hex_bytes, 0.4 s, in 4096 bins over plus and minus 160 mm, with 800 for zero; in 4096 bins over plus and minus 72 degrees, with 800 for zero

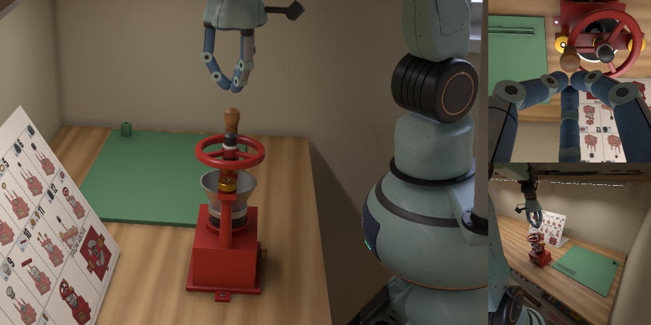R -1 375 1062, 0 100 1, -52 1 -85, 3, tips 0 -10 147, 8 5 148, -8 5 147. Base. Camera 692, 2 44 90, 100 -4 0

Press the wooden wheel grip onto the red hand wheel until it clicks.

9707385AC8008008007CA80064380697D8E07FB6788D57FF800800800
